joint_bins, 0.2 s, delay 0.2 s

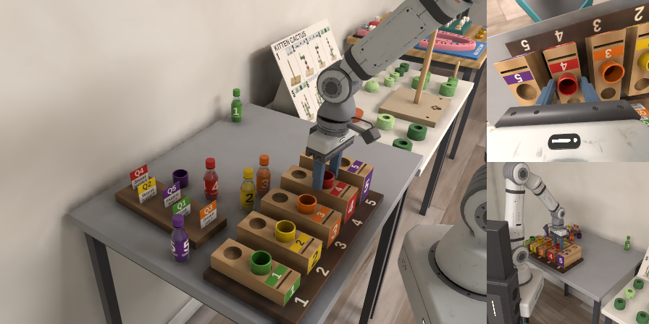R joints 31 2 138 0 39 8, 335 -168 883, 0 -1 -100, 63 78 0, 50. Torso joints 399. Base. Camera 471 610 1417, 5 -84 -54, -100 -6 1

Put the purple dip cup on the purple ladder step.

126 126 118 128 140 130 115 128 128 128 128
